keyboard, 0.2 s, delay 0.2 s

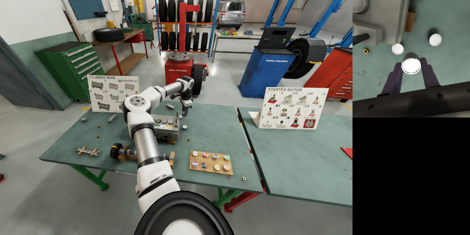R 60 542 618, 0 100 1, -30 -1 95, 34. Base. Camera 1478, 0 69 72, 100 0 0

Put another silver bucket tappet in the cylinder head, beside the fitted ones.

> a28 r25 s12 e4 x34
